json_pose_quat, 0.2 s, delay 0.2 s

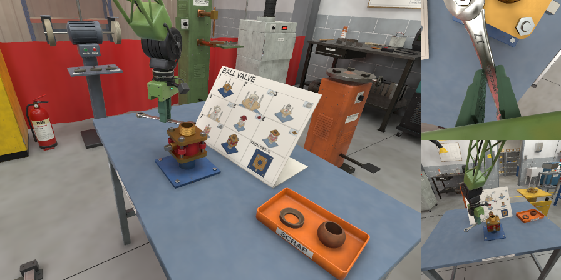R 853 108 129, 0 0 -100, -98 -20 0, 17. Base. Camera 291 -389 466, 76 44 -48, 52 -85 5
{"arm": {"position": [0.853, 0.108, 0.129], "rotation": [0.000, 0.774, -0.633, -0.002], "gripper": 0.017}, "base": [0.000, 0.000, 0.000]}

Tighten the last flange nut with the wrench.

{"arm": {"position": [0.878, 0.110, 0.129], "rotation": [0.000, 0.682, -0.731, -0.001], "gripper": 0.000}, "base": [0.000, 0.000, -0.001]}
